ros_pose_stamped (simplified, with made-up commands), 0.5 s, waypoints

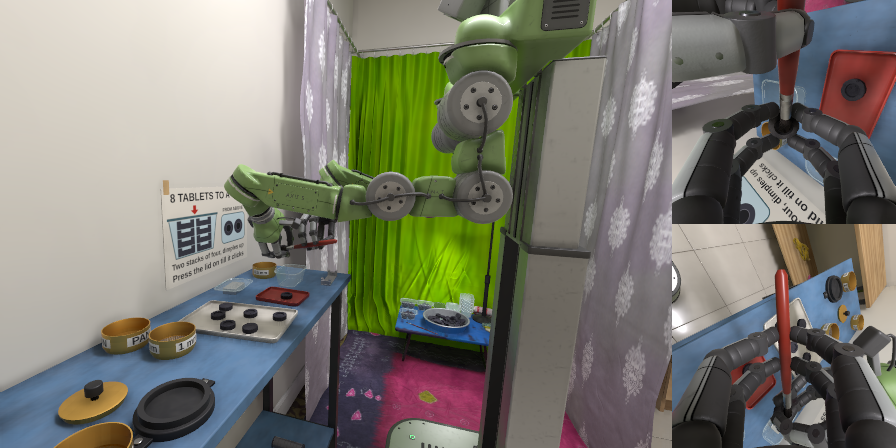R 431 128 166, 0 71 -71, 37 66 66, 6, tips 18 -11 146, 18 12 146, -18 12 146, -18 -10 146. L 531 104 136, 0 -70 -71, 0 71 -70, 9, tips 18 12 146, 18 -12 146, -18 -12 146, -18 11 146. Base. Camera 155 894 338, 27 -95 -15, -96 -27 3
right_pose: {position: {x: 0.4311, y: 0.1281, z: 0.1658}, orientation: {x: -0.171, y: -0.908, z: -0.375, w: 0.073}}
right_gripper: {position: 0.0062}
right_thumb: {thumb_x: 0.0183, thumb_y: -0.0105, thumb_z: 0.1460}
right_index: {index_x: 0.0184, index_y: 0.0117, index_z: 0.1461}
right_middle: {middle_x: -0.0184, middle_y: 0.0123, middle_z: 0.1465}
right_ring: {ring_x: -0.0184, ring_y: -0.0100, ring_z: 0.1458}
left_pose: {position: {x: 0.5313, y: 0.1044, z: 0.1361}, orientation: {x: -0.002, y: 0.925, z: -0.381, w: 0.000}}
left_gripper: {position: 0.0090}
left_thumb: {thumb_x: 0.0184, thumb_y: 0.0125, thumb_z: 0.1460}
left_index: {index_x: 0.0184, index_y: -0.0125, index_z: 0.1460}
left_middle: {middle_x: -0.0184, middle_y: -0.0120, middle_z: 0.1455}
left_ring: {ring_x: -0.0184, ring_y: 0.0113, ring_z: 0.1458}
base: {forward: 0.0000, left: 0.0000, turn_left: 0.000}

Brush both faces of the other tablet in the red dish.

right_pose: {position: {x: 0.4391, y: 0.1267, z: 0.1675}, orientation: {x: -0.173, y: -0.908, z: -0.375, w: 0.075}}
right_gripper: {position: 0.0000}
right_thumb: {thumb_x: 0.0184, thumb_y: 0.0052, thumb_z: 0.1382}
right_index: {index_x: 0.0184, index_y: -0.0116, index_z: 0.1343}
right_middle: {middle_x: -0.0184, middle_y: -0.0111, middle_z: 0.1345}
right_ring: {ring_x: -0.0184, ring_y: 0.0124, ring_z: 0.1341}
left_pose: {position: {x: 0.5318, y: 0.1048, z: 0.1361}, orientation: {x: -0.003, y: 0.925, z: -0.381, w: 0.000}}
left_gripper: {position: 0.0000}
left_thumb: {thumb_x: 0.0183, thumb_y: 0.0054, thumb_z: 0.1431}
left_index: {index_x: 0.0204, index_y: -0.0015, index_z: 0.1409}
left_middle: {middle_x: -0.0164, middle_y: -0.0015, middle_z: 0.1409}
left_ring: {ring_x: -0.0164, ring_y: 0.0006, ring_z: 0.1410}
base: {forward: 0.0000, left: -0.0001, turn_left: 0.000}
